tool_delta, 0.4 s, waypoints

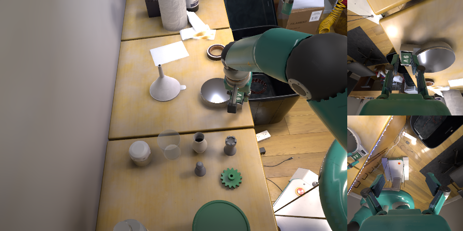R 308 511 732, 0 100 0, 69 0 72, 96. L 126 685 533, 14 97 22, -94 6 33, 30. Camera 735, -10 82 57, 99 13 0

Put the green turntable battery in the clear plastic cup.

R499500500 L503501512500500500500
